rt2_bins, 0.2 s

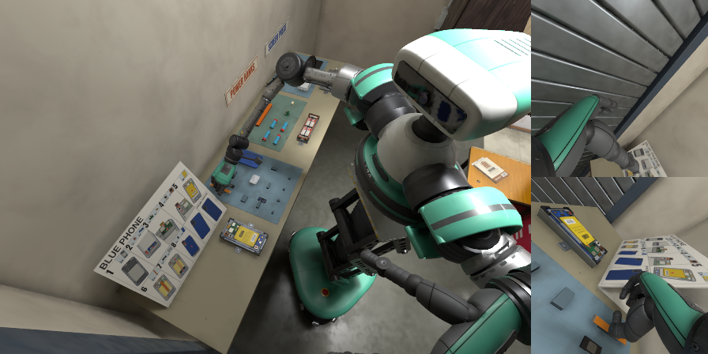R 528 -241 58, 27 3 -96, 53 83 18, 13, tips 17 26 107, 18 64 108, 7 44 74, -10 40 66, -21 39 59. L 333 321 686, 73 -55 -40, -61 -79 -3, 96, tips 15 12 123, 21 -106 124, 4 -106 125, -13 -107 122, -28 -104 102. Base. Camera 431 342 1000, -8 -55 -83, -98 17 -2

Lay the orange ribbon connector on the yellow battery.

0 137 110 118 131 152 129 223 129 131 128 128 129 128 128 128 129 128 128 129 129 128 129 128 128 128 128 128 128 0 128 128 128 128 128 128 128 128 128 128 128 128 128 128 128 128 128 128
